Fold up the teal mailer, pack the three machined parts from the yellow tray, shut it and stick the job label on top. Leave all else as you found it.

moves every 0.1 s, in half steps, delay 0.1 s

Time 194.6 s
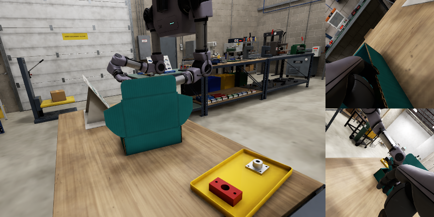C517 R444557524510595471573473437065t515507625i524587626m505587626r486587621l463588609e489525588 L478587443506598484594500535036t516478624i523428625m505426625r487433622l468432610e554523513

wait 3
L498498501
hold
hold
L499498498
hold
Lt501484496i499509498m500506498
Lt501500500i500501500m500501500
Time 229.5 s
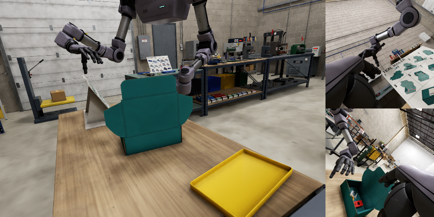C517 R412510474533591474585460466096t515488623i526606624m505607625r484606622l461601604e415497552 L471549488417556498556583501096t515512623i526394624m505394625r484394622l460398603e563496539

B529480580
B530480581
B529480580
B528481579
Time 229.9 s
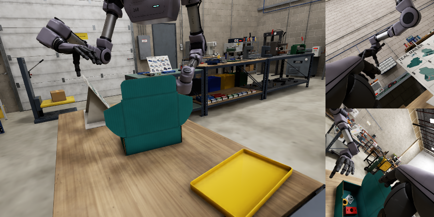C517 R418510451537591482590460485096t515488623i526606624m505607625r484606622l461601604e405497531 L472549477420556480554583514096t515512623i526394624m505394625r484394622l460398603e553496546

B527481578
B527482574
B526482571
B523483566
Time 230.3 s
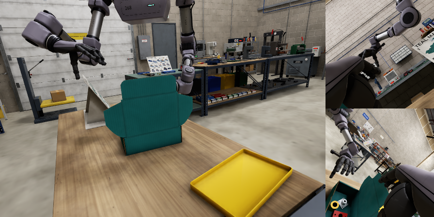C517 R432510425541591493591460509096t515488623i526606624m505607625r484606622l461601604e398497496 L477549465428556460549583527096t515512623i526394624m505394625r484394622l460398603e535496553

B521485560
B519487554
B517488548
B514489540
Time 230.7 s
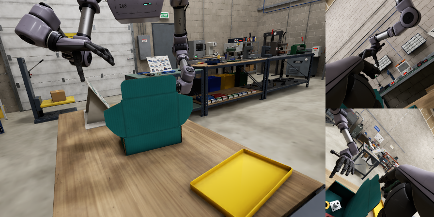C517 R445510410541591500588460525096t515488623i526606624m505607625r484606622l461601604e399497476 L482549457436556448543583536096t515512623i526394624m505394625r484394622l460398603e525496555

B511491532
B508494524
B505498516
hold
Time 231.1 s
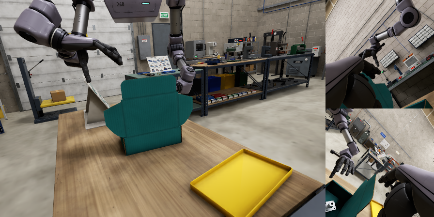C517 R451510404541591503586460532096t515488623i526606624m505607625r484606622l461601604e400497468 L484549454440556443540583539096t515512623i526394624m505394625r484394622l460398603e520496555

hold
hold
hold
hold
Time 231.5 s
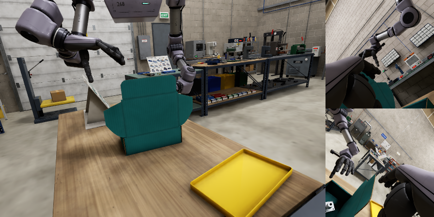C517 R453510404541591504585460533096t515488623i526606624m505607625r484606622l461601604e400497467 L485549454441556442540583540096t515512623i526394624m505394625r484394622l460398603e520496555

R513504478500498500500 L482508460496496504500
R528508457500494500500 L463516422489490510500
R530512453 L457514405488490511500
R529520474500496500500 L465512421491492509500
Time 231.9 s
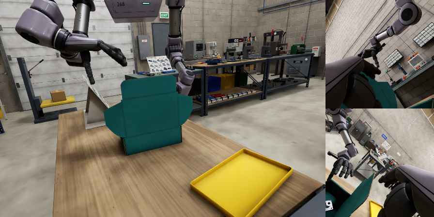C517 R457511398542591505584460535096t515488623i526606624m505607625r484606622l461601604e408495460 L480551443441550436534587537096t515512623i526394624m505394625r484394622l460398603e514500542

R539540503 L473512442493492508500
R555552520 L478510451494492505500
R559556528 L487506466495496503500
R554552531 L491504478
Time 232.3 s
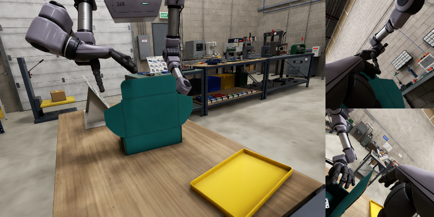C517 R464519398542591506584459536096t515488623i526606624m505607625r484606622l461601604e416496462 L475552431443544431528590534096t515512623i526394624m505394625r484394622l460398603e512502532

R528534533496500500500 L496502488
R499518538495500498500 L499500494
R484510539492500497500
R483510542489500496500
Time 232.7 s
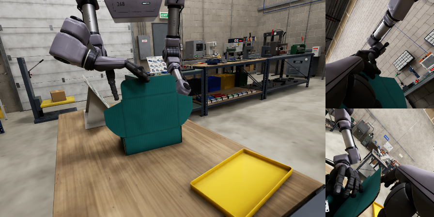C517 R471526406542591504584459537096t515488623i526606624m505607625r484606622l461601604e422499470 L474553427443542430527591532096t515512623i526394624m505394625r484394622l460398603e512503528

R484516544487500496500 L501504497
R484526544487500496500 L501510497
R486538538481498494500 L503522496504498500500
R489546532473498491500i500498501 L505534497510500497500l500501501
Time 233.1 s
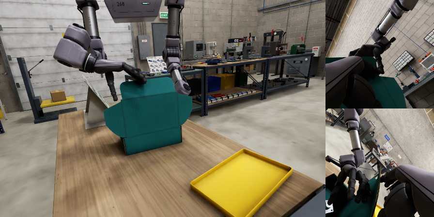C517 R467530415546589493582460540096t515488623i526607624m505607625r484606622l461601604e416503486 L474554428443542429528591532096t515512623i526394624m505394625r484394622l460396602e513503527

R491552522471498492500 L507542501517500489500
R496552513474498493500i500497501 L508542503520500486500l501502501
R498534505484498495500i500497501 L505528502515500490500
R498514501i500497501 Ll500501501
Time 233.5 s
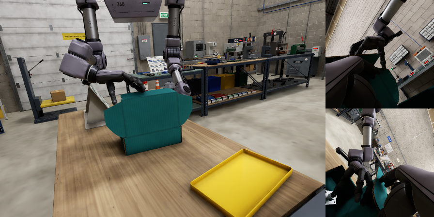C517 R466539418552583479580462547096t515488623i526607624m505607625r484606622l461601604e413504493 L475562429446551433533586539096t515512623i526394624m505394625r484394622l460398603e513503526

hold
R498504501499500503500
Ll500499499
Ll500499499
